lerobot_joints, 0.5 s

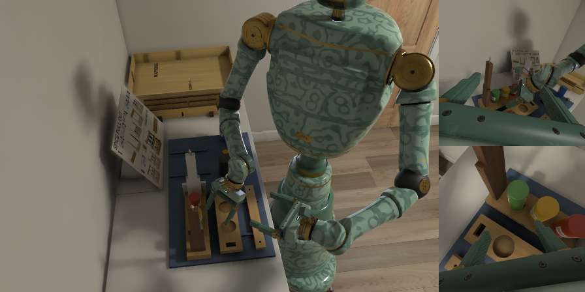R joints 11 21 -45 94 17 -86 -100, 419 -177 120, 51 -17 -85, -13 -98 12, 80. L joints 32 24 -42 76 -78 71 -110, 454 20 330, 0 -99 -11, -100 0 -1, 110. Torso joints 531. Base. Camera 1071 305 1250, -58 -41 -70, -55 84 -3
{"right_j1.pos": 10.9, "right_j2.pos": 20.5, "right_j3.pos": -45.1, "right_j4.pos": 94.1, "right_j5.pos": 16.7, "right_j6.pos": -86.0, "right_j7.pos": -100.4, "right_grip.pos": 73, "left_j1.pos": 31.9, "left_j2.pos": 24.2, "left_j3.pos": -41.9, "left_j4.pos": 75.7, "left_j5.pos": -77.8, "left_j6.pos": 71.0, "left_j7.pos": -110.1, "left_grip.pos": 100, "t1.pos": 530.9, "forward.pos": 0.0, "left.pos": 0.0, "turn_left.pos": 0.0}

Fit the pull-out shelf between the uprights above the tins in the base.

{"right_j1.pos": 17.1, "right_j2.pos": 34.8, "right_j3.pos": -53.9, "right_j4.pos": 99.2, "right_j5.pos": 45.5, "right_j6.pos": -77.0, "right_j7.pos": -135.6, "right_grip.pos": 90, "left_j1.pos": 31.9, "left_j2.pos": 24.2, "left_j3.pos": -41.9, "left_j4.pos": 75.7, "left_j5.pos": -77.8, "left_j6.pos": 71.0, "left_j7.pos": -110.0, "left_grip.pos": 100, "t1.pos": 530.9, "forward.pos": 0.0, "left.pos": 0.0, "turn_left.pos": 0.0}
